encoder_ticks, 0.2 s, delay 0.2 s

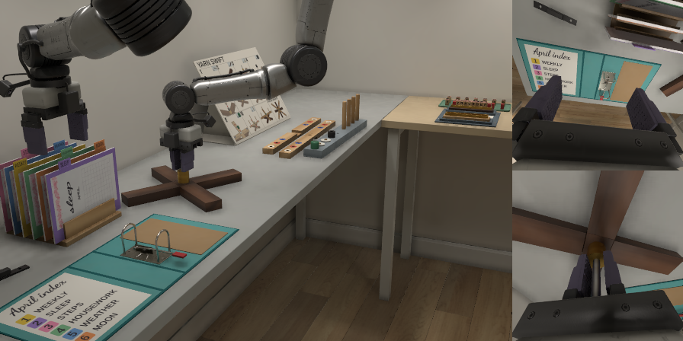R joints 4 -7 -41 77 -3 -85 136, 328 48 72, 0 0 -100, -100 8 0, 20. L joints -12 61 -11 112 54 -81 25, 330 448 239, 0 0 -100, 0 -100 0, 94. Torso joints 752. Base. Camera -456 1215 518, 42 -85 -32, -90 -44 -2
2092,1964,1584,2928,2010,1078,3599,20,1911,2747,1922,3327,2667,1131,2335,94,752,0,0,2048

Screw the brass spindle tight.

2172,2040,1435,2935,2139,1082,3191,20,1911,2747,1922,3328,2668,1131,2335,94,752,0,0,2048
